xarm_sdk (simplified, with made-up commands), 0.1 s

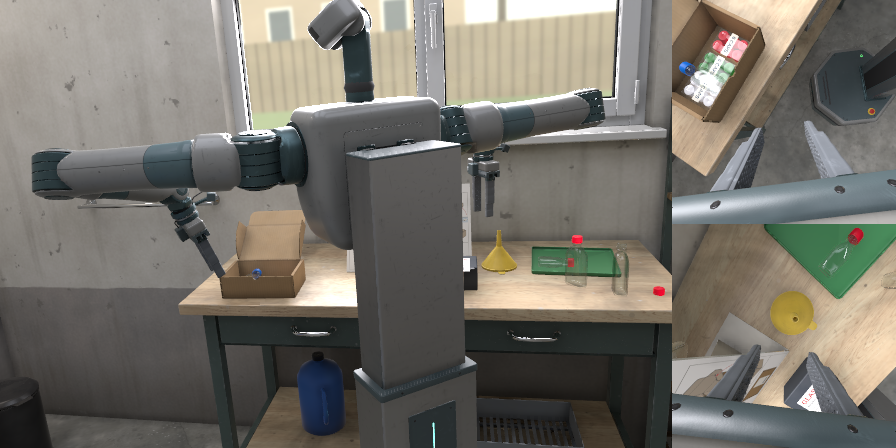R 385 -600 197, 0 1 -100, -98 20 0, 68. L 484 264 161, 1 -34 -94, -100 -3 0, 60. Base. Camera -1075 592 690, 88 -40 -26, -43 -90 -8
right.set_servo_cartesian([385.4, -600.3, 197.4, -179.9, 0.4, -101.4])
right.set_gripper_position(455)
left.set_servo_cartesian([484.1, 264.0, 161.4, 179.9, -20.1, -88.0])
left.set_gripper_position(401)
base.move(0.0, 0.0, 0.0)

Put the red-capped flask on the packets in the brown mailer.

right.set_servo_cartesian([347.7, -666.5, 190.3, -180.1, 0.1, -109.6])
left.set_servo_cartesian([484.2, 264.2, 161.3, 179.9, -20.2, -88.0])
base.move(0.0, -0.1, 0.0)
